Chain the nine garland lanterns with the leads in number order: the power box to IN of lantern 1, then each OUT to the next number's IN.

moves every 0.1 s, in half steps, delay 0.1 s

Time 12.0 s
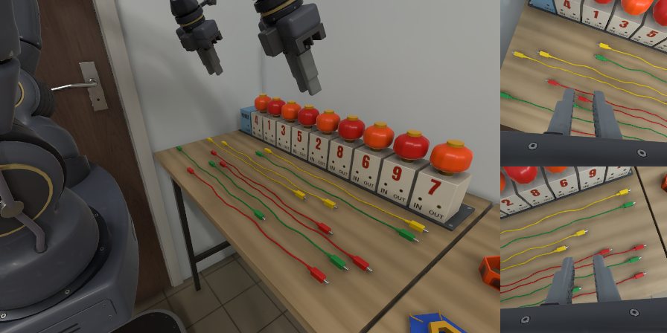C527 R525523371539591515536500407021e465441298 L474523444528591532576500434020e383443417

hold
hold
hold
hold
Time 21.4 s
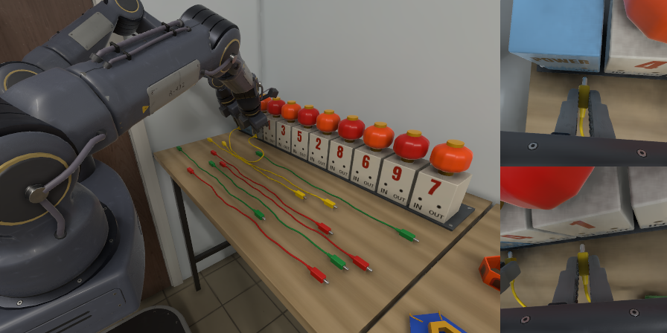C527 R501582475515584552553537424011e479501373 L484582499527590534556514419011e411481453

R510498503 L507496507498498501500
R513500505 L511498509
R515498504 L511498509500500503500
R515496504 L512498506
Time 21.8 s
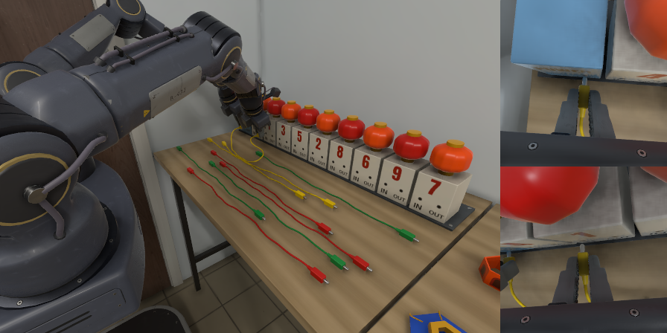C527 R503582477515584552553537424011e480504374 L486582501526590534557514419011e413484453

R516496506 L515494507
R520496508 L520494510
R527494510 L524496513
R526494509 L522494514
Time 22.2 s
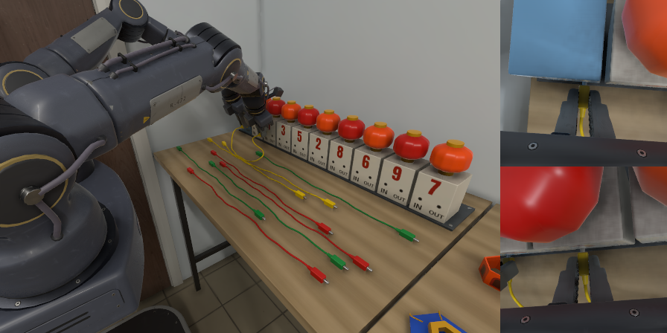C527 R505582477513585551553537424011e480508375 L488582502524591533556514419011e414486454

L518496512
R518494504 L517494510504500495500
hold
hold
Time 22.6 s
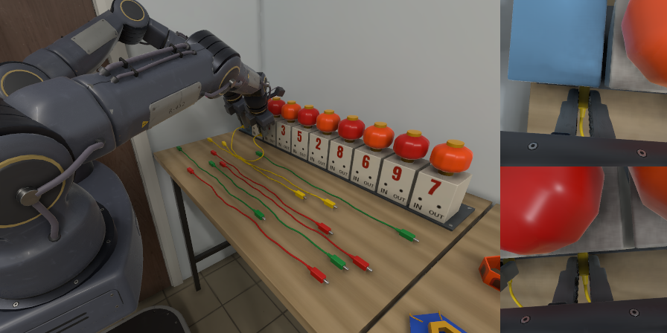C527 R506582478513585551553537424011e479511375 L488582502524592532556514419011e415487454

hold
R506494498 L504496502
R495496493 L495498496
R494496492 L494498495
hold
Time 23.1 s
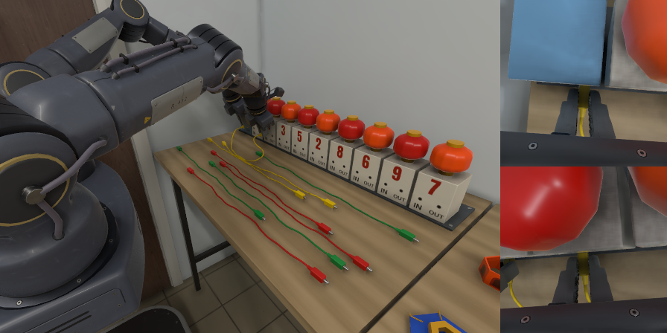C527 R506582478515584552553538424011e480507375 L488582502526590534557514419011e414485454

R497496492 L497496495
hold
R497496492500500500510 L497496495500500500510
R498496494 L498496497
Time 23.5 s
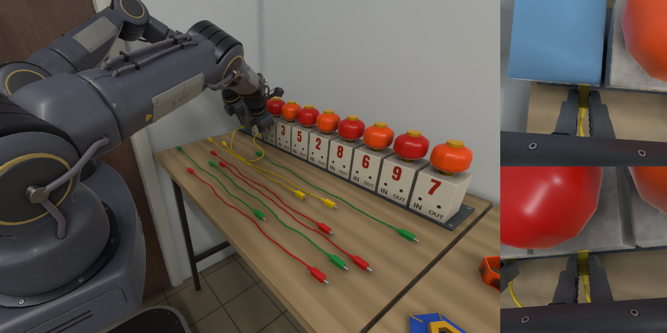C527 R506582478515584552553538424011e480506375 L488582502526590534557514419011e414485453

R499496496 L498496497
L498496497
L498496497
R498496497
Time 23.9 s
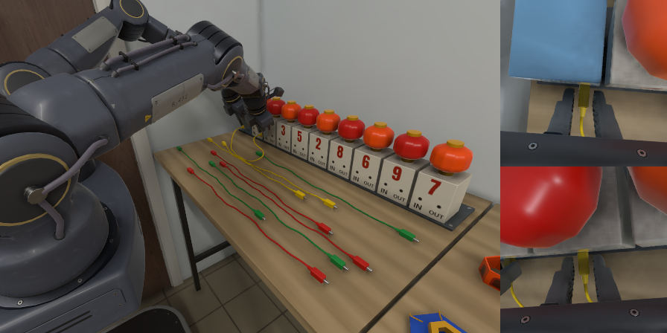C527 R505582478515584552553538424021e480507374 L488582502526590534557514419021e414485453

R498496497 L500498497
R494488492 L497494495
R491476484499502498500 L494486492500498500500
R488456467497510500500 L487474489502490499500e494484495
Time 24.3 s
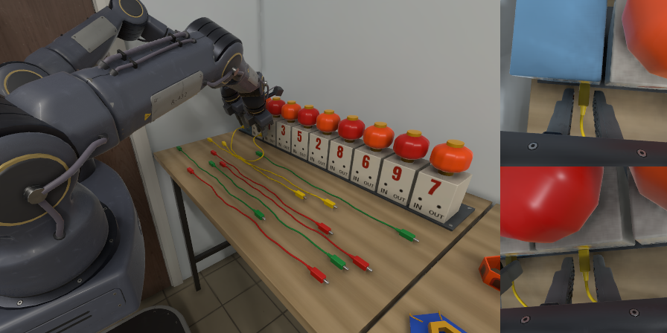C527 R504580477515584552553537424021e480503374 L487581502526590534557514419021e413484453

R490446445496520501500 L485464486500480497500e495472486
R511454419494528502500e499410464 L485460476500472497500
R532470396490534503500e504418458 L487458468500466497500
R549484386490536503500 L496466456500464497500
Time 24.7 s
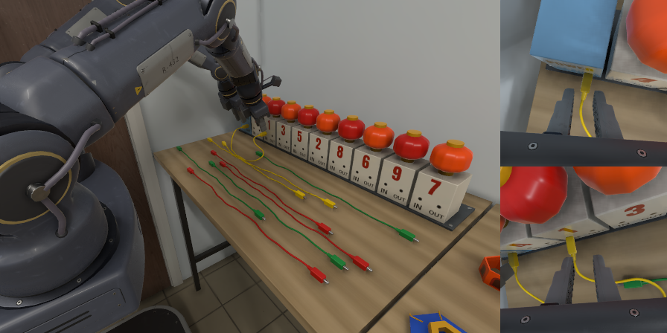C527 R506571462523586545538534414021e479485367 L484574498521590538571513431021e413476448

R555488387490536503500 L504472450499464496500
R556494389490536503500 L510484446499464496500
R559496387488536501500 L515488445499464496500
R559498389488534501500 L518494446500464497500
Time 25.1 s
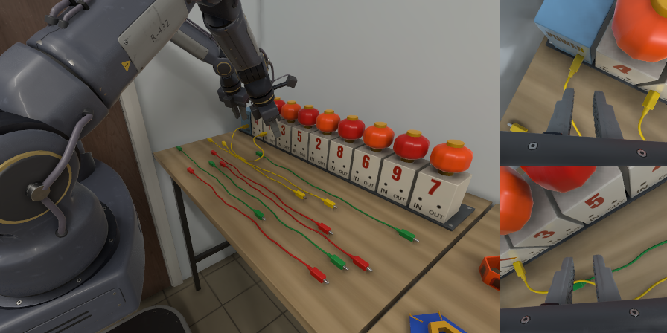C527 R518570439532589531514528405021e479473359 L486570487513589543587510451021e419470440

R560500391490536503500 L518496446499464498500
R561502390490538503500 L521500443500464497500
R559504394491536501500e516488471 L522500448499466496500
R563506391490536500500e521492470 L522504445499464496500
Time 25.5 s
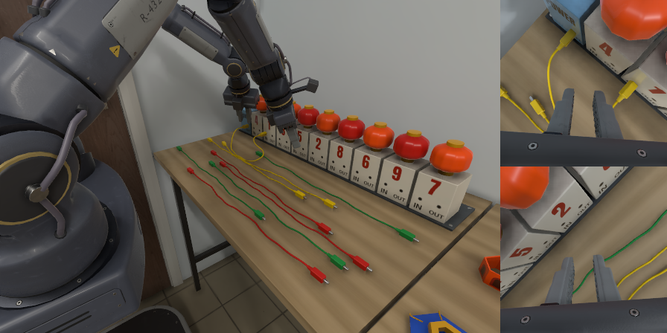C527 R531570417537592516488522403021e481468352 L491570477504589545596508475021e428470432

R564506390488536501500e521496475 L522504448499464496500
R562506394490536503500e522500479 L522508448500464497500
R563510391490536503500e525506480 L522510448500464497500
R562512394490536503500e526510481 L522512448499464496500
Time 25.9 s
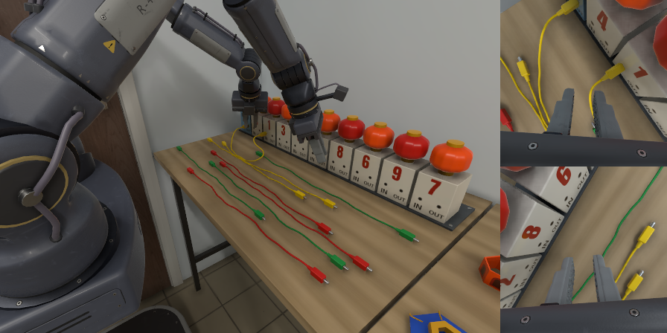C527 R544572395537593500464514408021e486467347 L495572466495589544600506501021e436473426

R562512394490536500500e529514482 L523512449499464496500
R562512397490534500500 L522516452499466496500
R562516397490534503500 L521520453500466497500
R562520397490536503500 L520524456499464496500
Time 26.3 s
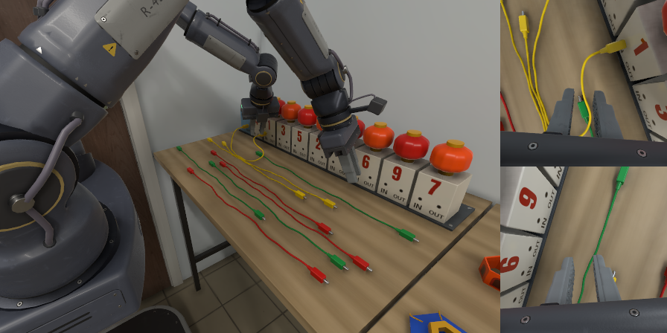C527 R556575376535593486444509418021e490469344 L500575457487590542597503523021e442477421

R557522405491536501500 L517528461499464496500
R548524419490536500500 L510530473499466496500
R538524436490534500500 L506528484500468497500
R521522460493526500500 L501520494500474497500
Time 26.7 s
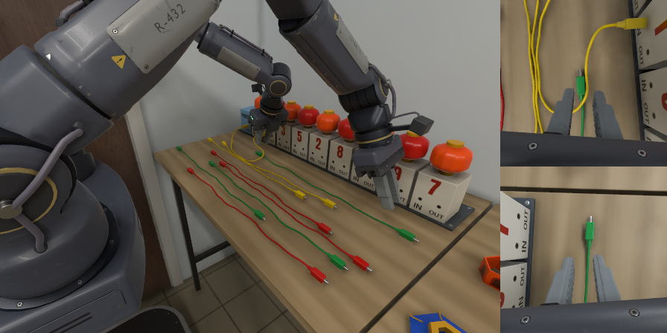C527 R568581356527591470423502437021e499478342 L503581450478590537587501549021e450487417

R511516477496518501500 L497514500499482498500
R503506490 L496504501499490498500
R499500498
L497498500
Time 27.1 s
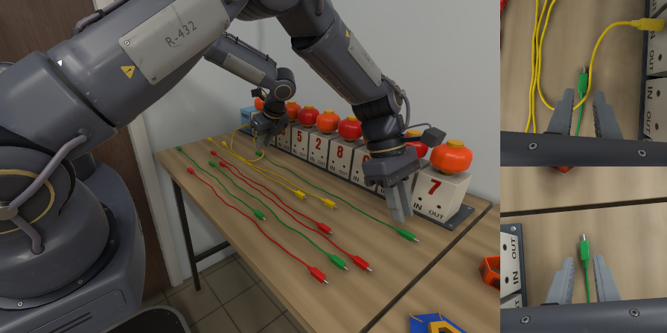C527 R570583353524591466418500443021e501482342 L503583450476591535582500557021e451489417

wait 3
R498498501 L497500502
R500498503
hold
hold
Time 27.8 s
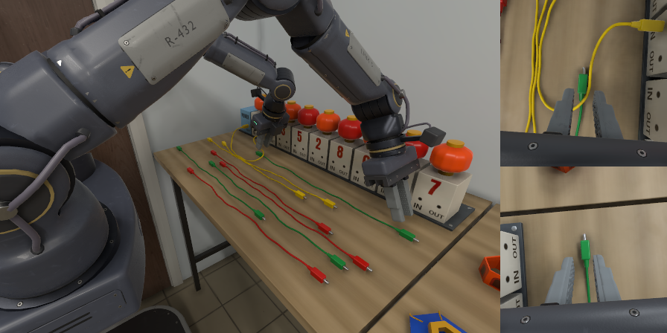C527 R570583354524591466418500443021e501482343 L503583450476591535583500556021e451490417

R497498500
hold
L494498499
L493498497
L490498497500494500500e499504508
L489498495500482500500
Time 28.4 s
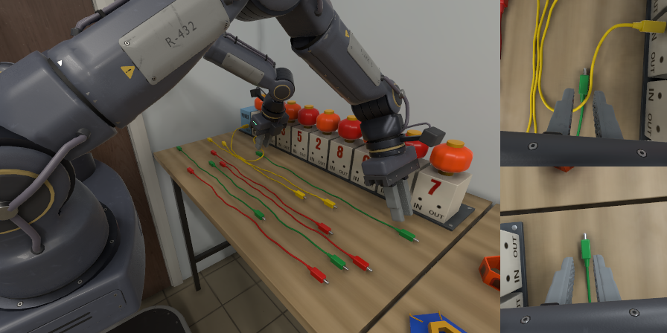C527 R570583354524591466418500443021e501482343 L502583450476591535582500557021e450489417

L488498497500472500500
L488498497500464500500
L489496498500460500500
L489496498500458500500
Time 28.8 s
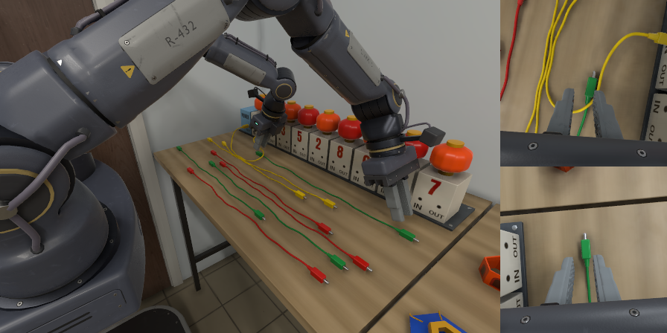C527 R570583354524591466418500443021e501482343 L500583449469591529568500573021e451492418

L489498498500458500500
L487498499500458500500
L487498499500460500500
L490498500502460499500
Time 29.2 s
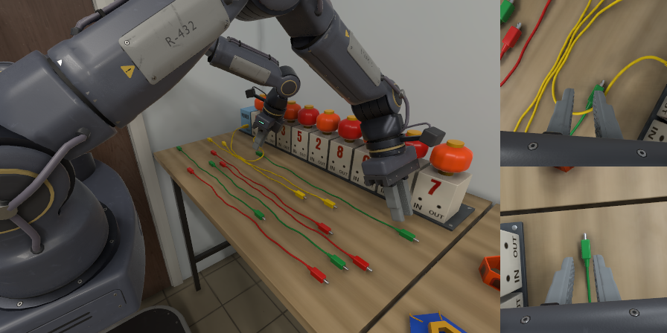C527 R570583354524591466418500443021e501482343 L499583449462591518544500590021e452496420

L490498500502460499500
L490498500500458500500
L490496510498454501500
L488496518498446501500
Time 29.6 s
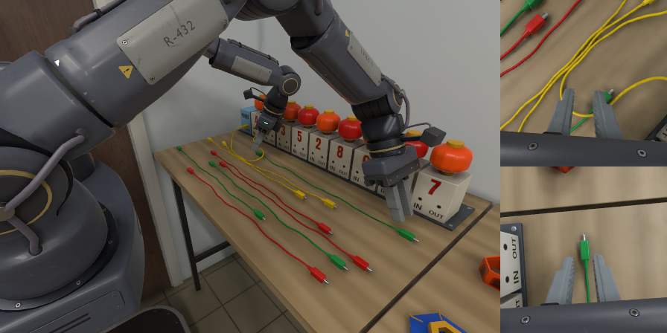C527 R570583353524591466418501443021e501482342 L498583446460591511523498597021e453497419

L487494526496436501500
L485492530491424501500
L482492537488416501500
L498502494494496499500 B500500500
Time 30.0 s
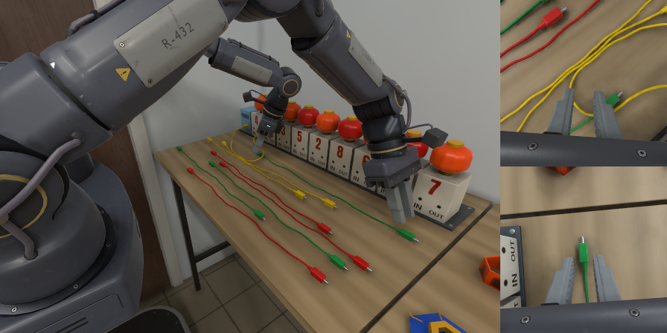C527 R570583353524591466418501443021e501483343 L498583446460590516519490598021e453496418

hold
hold
hold
hold
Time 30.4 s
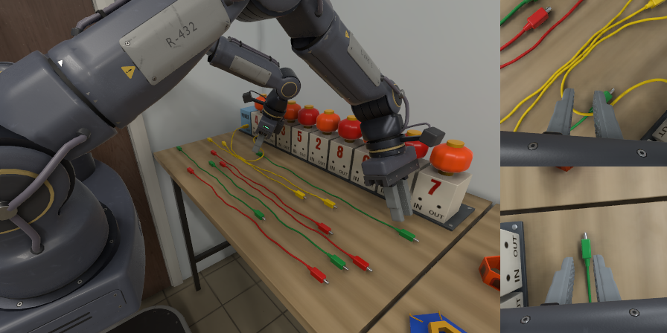C527 R570583354524591466418500443021e501482343 L498584446461590518521490597021e453495417

L496498498496500501500
L497498502497512502500
L497498502497522502500
L497498502496530501500
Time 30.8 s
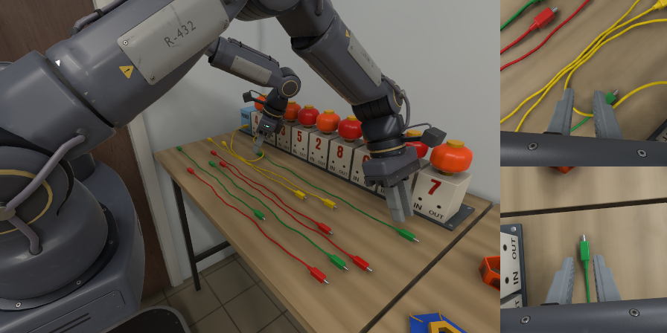C527 R570583353524591466418500443021e501482342 L498584445461591516524494597021e453495417

L496498505496534501500
L497498507497536502500
L497496507497536502500
L497496507496538501500
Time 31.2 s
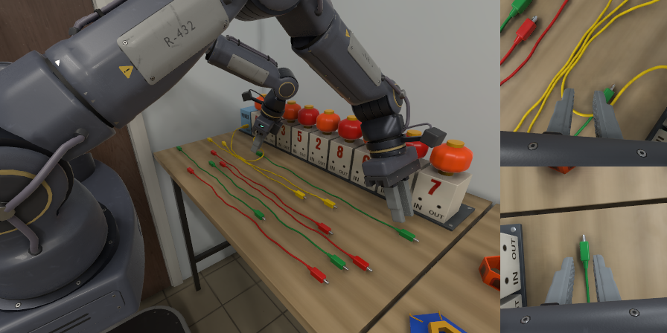C527 R570583353524591466418500443021e501482342 L497584446464591521543496590021e452492417

L497498507496536501500
L497498507496536501500
L496498505497536502500
L498498504497534502500
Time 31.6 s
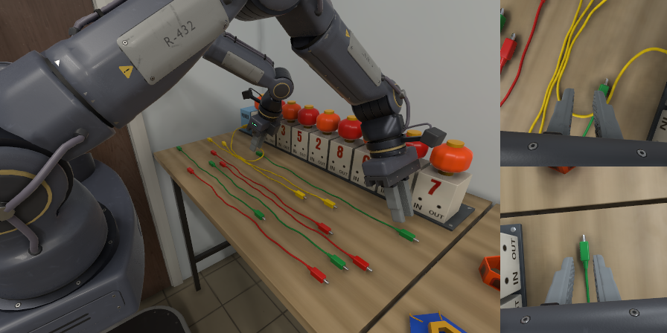C527 R570583353524591466418500443021e501482342 L497584448469591527565500576021e450488417

L498498501498526501500
L497502502497518500500
L491514509
L489528515500502500500
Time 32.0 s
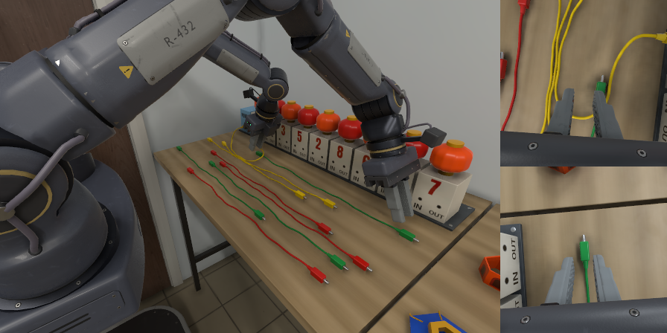C527 R570583353524591466418500443021e501482342 L497584449474592531580502560021e448486418

L497524517
L513510515
L518502512
L516502508
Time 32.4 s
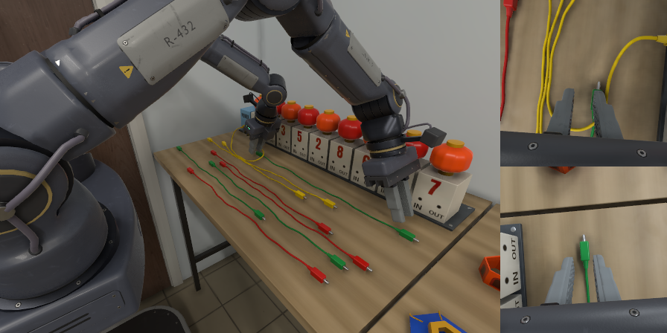C527 R570583353524591466418500443021e501482342 L498588452474591532580502560021e450489419

L510506503e504522509
L503510498e503518508
L498514494e504514502
L498512494e504512499
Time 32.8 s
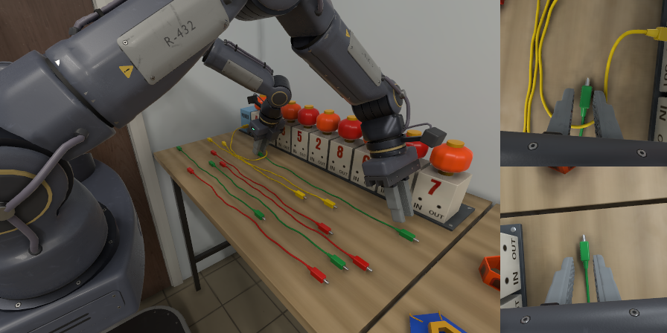C527 R570583353524591466418500443021e501482342 L500590453474591531580502560021e451493420

L498508497e504510499
Le503506498
hold
L499498498
